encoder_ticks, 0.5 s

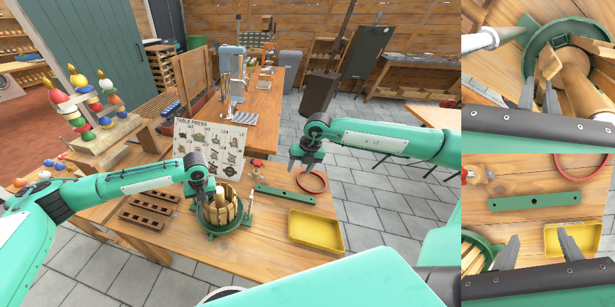R joints 101 74 -107 118 -90 83 -112, 482 -391 222, 0 0 -100, -41 -91 0, 60. L joints 73 21 -88 108 73 -91 86, 482 9 136, 0 1 -100, 0 -100 -1, 13. Torso joints 677. Base. Camera 137 -22 694, 72 -17 -67, -23 -97 0
3200,2888,831,3391,1021,2993,771,60,2877,2290,1050,3274,2883,1008,3024,13,677,0,0,2048

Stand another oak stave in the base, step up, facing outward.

3200,2887,831,3390,1021,2993,771,60,2871,2291,1046,3270,2875,1014,3022,27,677,0,0,2048
